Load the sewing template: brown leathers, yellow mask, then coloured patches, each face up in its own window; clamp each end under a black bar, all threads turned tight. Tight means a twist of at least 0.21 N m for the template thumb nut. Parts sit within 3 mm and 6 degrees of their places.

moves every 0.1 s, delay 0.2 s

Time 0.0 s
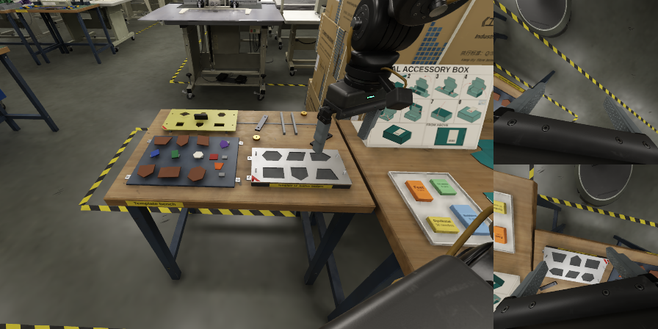C543 R548572343500600500408500460110e599483306 L362557273500600500408500460110e373484210 E476543

hold
R500499500 L500498500
R500495500e500495500 L500495500e500495500
R500489500e500489500 L500490500e500489500
R500484500e500483500 L500484500e499484500
R500480499e500480500 L500479499e500480500
R500475500e500477499 L500475500e501477500
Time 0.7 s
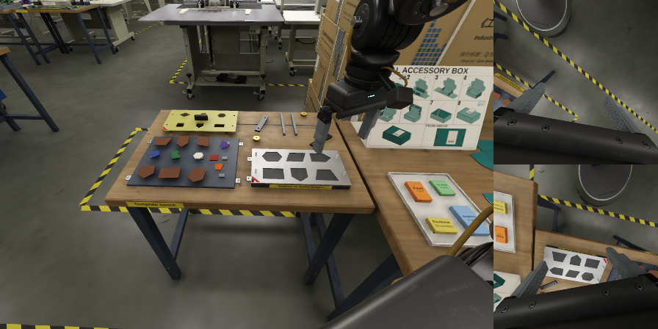C543 R548571343500600500408500460110e599482306 L362557273500600500408500460110e373484210 E476543

R500472500e500476497 L500473500e503475500
R500474500e500477498 L500475500e502476500
R501478500e500478500 L500478499e500478500
R500478500e500477500 L500477500e500477500
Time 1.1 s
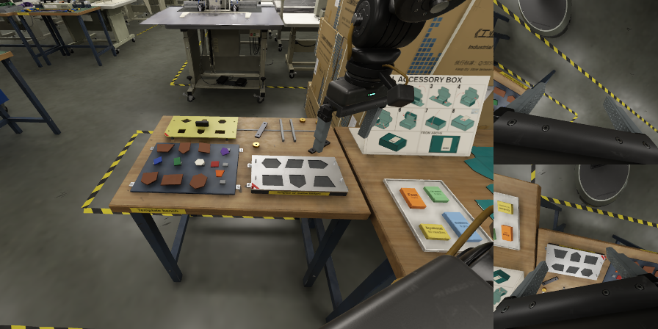C543 R548570343500600500408500460110e599482306 L362556273500600500408500460110e374484210 E476543

R500477500e500477500 L500476500e500477500
R500478500e500477500 L500478500e500478500
R500478500e500478500 L501478500e500478500
R500478500e500478500 L500479500e500478500
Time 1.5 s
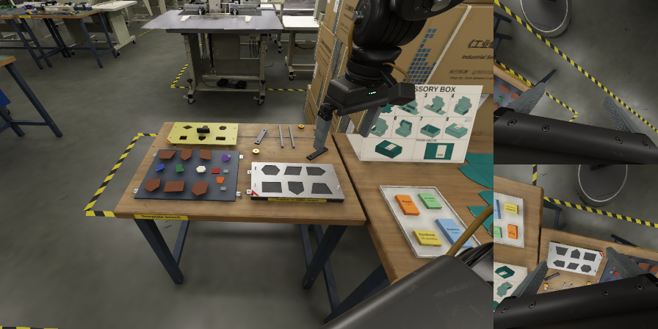C543 R548570343500600500408500460110e599482305 L362555273500600500408500460110e374483210 E476543

R500477500e500478500 L500478500e500478500
R500479500e500478500 L500479500e499478500
R500478500e500478500 L500478500e499478500
R500478500e500478500 L500477500e500478500
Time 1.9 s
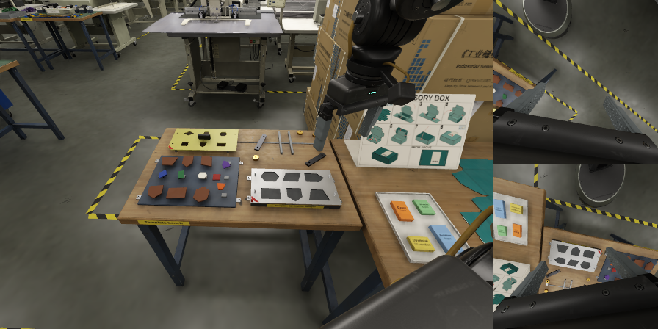C543 R548570343500600500408500460110e598482305 L362555273500600500408500460110e374483210 E476543

R500478500e500478500 L500478500e500478500
R500479499e500479500 L500479500e499479500
R500478500e500478500 L500478499e500478500
R500478500e500478500 L500478500e500478499
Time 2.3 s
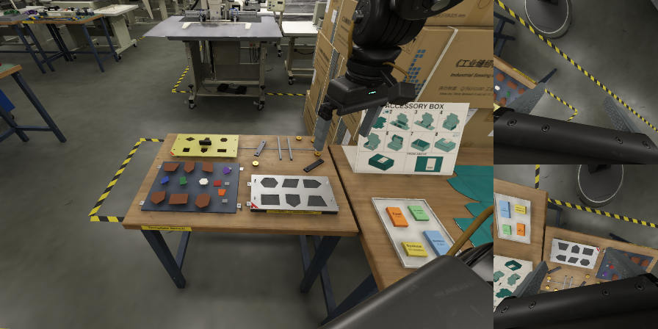C543 R548570343500600500408500460110e598482305 L362555273500600500408500460110e374484211 E476543

R500479500e500478500 L500479500e500478500
R501479500e500479500 L500479500e499479500
R500478500e500479500 L500478500e500478500
R500479500e501479501 L500480500e499479500
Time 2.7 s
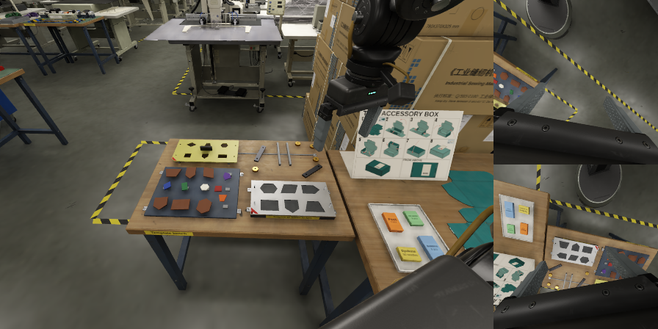C543 R548570343500600500408500460110e598482305 L362556273500600500408500460110e374484211 E476543

R500483500e501480503 L500483500e497480499
R500488500e501484503 L500487499e496484499
R500493500e500491502 L500493500e498491499
hold
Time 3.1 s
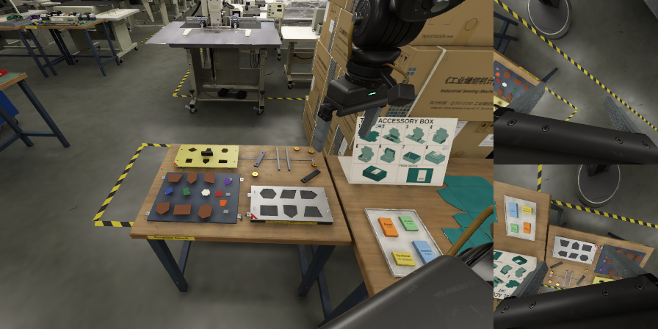C543 R548571343500600500408500460110e599482306 L362556273500600500408500460110e373484211 E476543

hold
hold
hold
hold
hold
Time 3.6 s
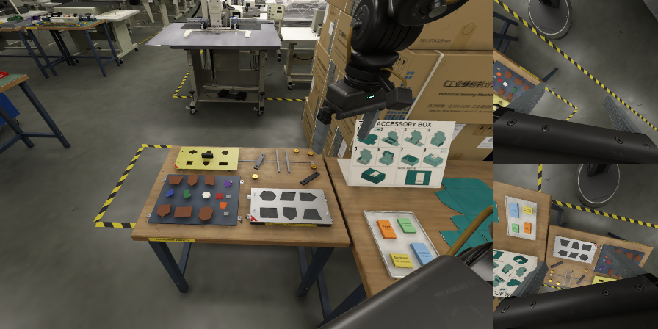C543 R548572343500600500408500460110e599483306 L362557273500600500408500460110e373484210 E476543

B503500495
B507500485
B513500473
R501501502 L501500503 B518499462
L501500505 B523499453
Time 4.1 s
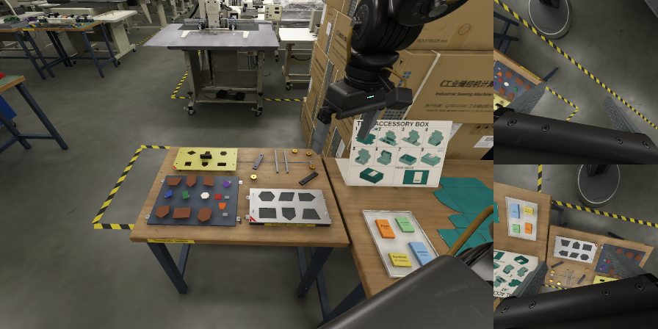C543 R548571343500600500408500460110e599483307 L362557273500600500408500460110e373485211 E476543

B527499445
B532498438
R501500500 B535498430
L501499501 B537497425
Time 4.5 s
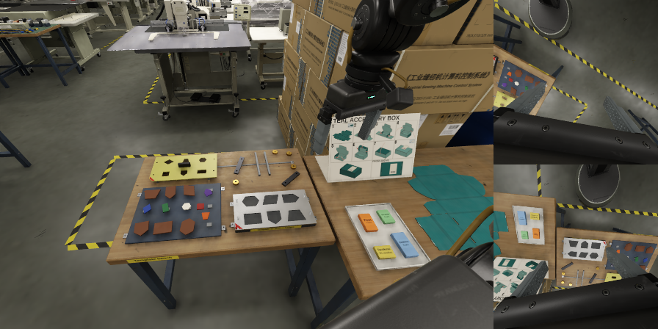C543 R549572343500600500408500460110e599483306 L362557273500600500408500460110e373484211 E476543

B538497423
B539497421
R502500500 B540497422
B539497421
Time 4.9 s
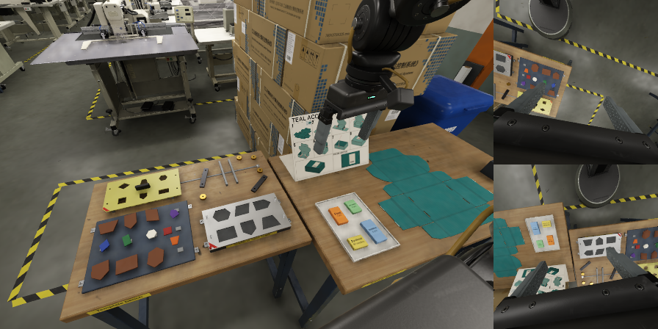C543 R549572343500600500408500460110e600483306 L363557273500600500408500460110e374484211 E476543

B538497423
B536497427
B534497433
B531498439
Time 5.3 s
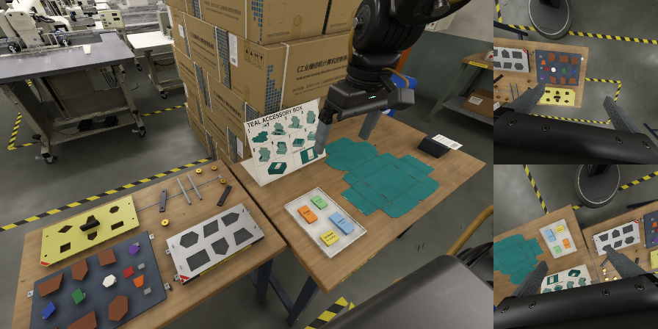C543 R549572342500600500408500460110e599483306 L363557273500600500408500460110e374484211 E476543

B526498448
B522499456
R500499498 L500500497 B517499466
B512499476
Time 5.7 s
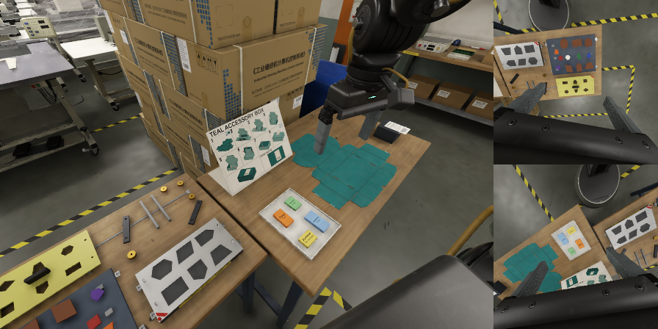C543 R549572342500600500408500460110e599483305 L363557273500600500408500460110e373484210 E476543

R499499498 B507499485
R499499499 L499499496
hold
R499499498
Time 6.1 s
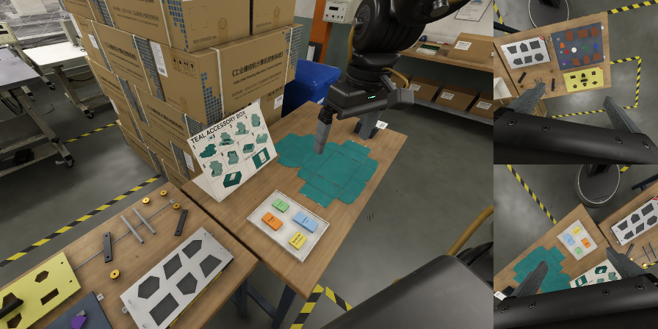C543 R549572342500600500408500460110e599483306 L362557273500600500408500460110e373484210 E476543

hold
L501500501
hold
hold
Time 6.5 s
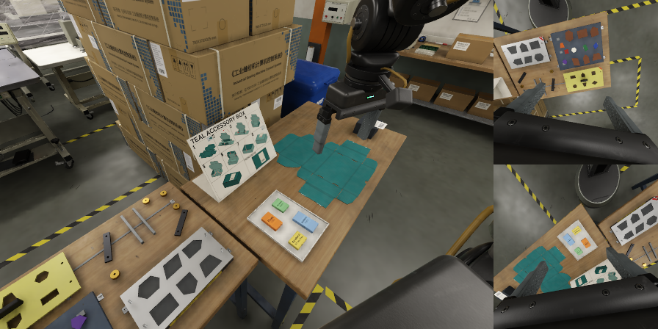C543 R548572343500600500408500460110e599483307 L362557273500600500408500460110e373484211 E476543

hold
hold
B500500500 E501501
E517508
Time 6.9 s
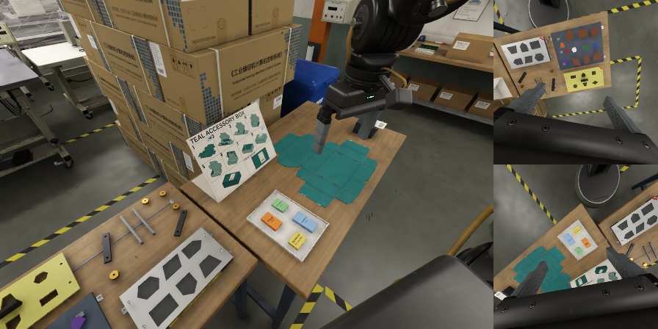C543 R548572343500600500408500460110e599483306 L362557273500600500408500460110e373484210 E476543

E544521
E573534
E586541
E577537
